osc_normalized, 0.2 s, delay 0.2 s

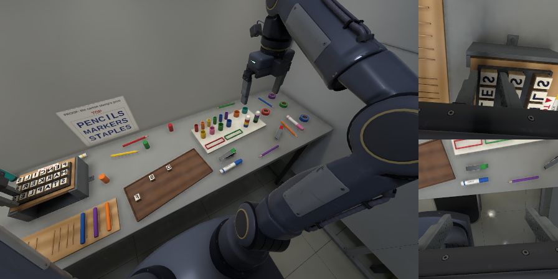R 336 -364 377, 0 0 -100, 0 -100 0, 110. L 518 471 109, 0 0 -100, 100 1 0, 31. Base. Camera 41 -35 648, 58 -30 -76, -46 -89 0

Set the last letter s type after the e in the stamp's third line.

[0.000, 0.000, 0.000, 0.000, 0.000, 0.000, -1.00, 0.005, -0.015, 0.156, 0.000, 0.001, -0.136, 0.44, 0.000, 0.000, 0.000]
